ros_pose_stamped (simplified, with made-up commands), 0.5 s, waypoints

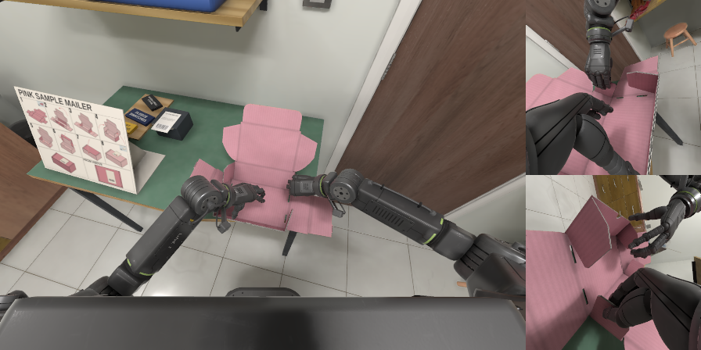R 464 -111 838, 52 4 -85, -4 100 2, 0, tips 13 34 104, 16 44 104, 3 43 106, -11 41 102, -23 39 92. L 386 42 865, 3 -4 -100, -55 83 -5, 81, tips 13 13 102, 17 -89 104, 3 -93 103, -11 -93 100, -24 -91 84. Base. Head 0 56. Camera 124 -1 1437, 56 0 -83, 0 -100 0
right_pose: {position: {x: 0.4642, y: -0.1105, z: 0.8385}, orientation: {x: -0.018, y: 0.962, z: 0.018, w: 0.271}}
right_gripper: {position: 0.0000}
right_thumb: {thumb_x: 0.0129, thumb_y: 0.0335, thumb_z: 0.1043}
right_index: {index_x: 0.0160, index_y: 0.0440, index_z: 0.1042}
right_middle: {middle_x: 0.0027, middle_y: 0.0425, middle_z: 0.1056}
right_ring: {ring_x: -0.0105, ring_y: 0.0412, ring_z: 0.1021}
right_little: {little_x: -0.0229, little_y: 0.0390, little_z: 0.0916}
left_pose: {position: {x: 0.3859, y: 0.0424, z: 0.8651}, orientation: {x: -0.287, y: 0.958, z: -0.023, w: 0.007}}
left_gripper: {position: 0.0806}
left_thumb: {thumb_x: 0.0131, thumb_y: 0.0135, thumb_z: 0.1019}
left_index: {index_x: 0.0175, index_y: -0.0886, index_z: 0.1043}
left_middle: {middle_x: 0.0031, middle_y: -0.0930, middle_z: 0.1034}
left_ring: {ring_x: -0.0108, ring_y: -0.0928, ring_z: 0.1002}
left_little: {little_x: -0.0240, little_y: -0.0908, little_z: 0.0838}
base: {forward: 0.0000, left: 0.0000, turn_left: 0.000}
head: {pan: 0.001, tilt: 0.980}

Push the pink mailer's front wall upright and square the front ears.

right_pose: {position: {x: 0.4630, y: -0.1105, z: 0.8377}, orientation: {x: -0.018, y: 0.960, z: 0.018, w: 0.279}}
right_thumb: {thumb_x: 0.0139, thumb_y: 0.0575, thumb_z: 0.0923}
right_index: {index_x: 0.0164, index_y: 0.0319, index_z: 0.0986}
right_middle: {middle_x: 0.0041, middle_y: 0.0346, middle_z: 0.1011}
right_ring: {ring_x: -0.0099, ring_y: 0.0383, ring_z: 0.1008}
right_little: {little_x: -0.0226, little_y: 0.0386, little_z: 0.0915}
left_pose: {position: {x: 0.2683, y: 0.0006, z: 0.8594}, orientation: {x: -0.192, y: 0.969, z: -0.152, w: 0.025}}
left_gripper: {position: 0.0804}
left_thumb: {thumb_x: 0.0135, thumb_y: 0.0137, thumb_z: 0.1019}
left_index: {index_x: 0.0176, index_y: -0.0921, index_z: 0.1026}
left_middle: {middle_x: 0.0033, middle_y: -0.0935, middle_z: 0.1036}
left_ring: {ring_x: -0.0107, ring_y: -0.0929, ring_z: 0.1002}
left_little: {little_x: -0.0240, little_y: -0.0909, little_z: 0.0838}
base: {forward: 0.0000, left: -0.0001, turn_left: 0.000}
